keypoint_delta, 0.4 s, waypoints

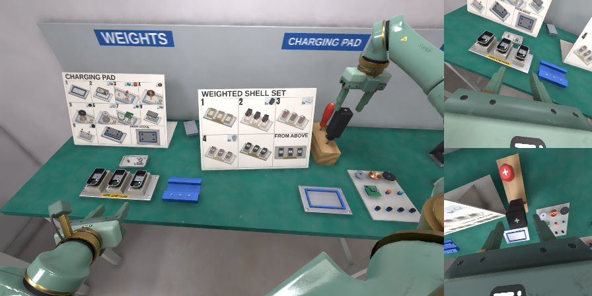R 420 337 537, -1 100 0, 100 1 -6, 61. L -281 451 234, -12 52 84, 99 0 14, 52. Base. Head -29 44. Camera 577, 0 70 71, 100 0 0

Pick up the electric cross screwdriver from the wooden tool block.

R499582504504501500495500499 L500500500 B500500500 E500500
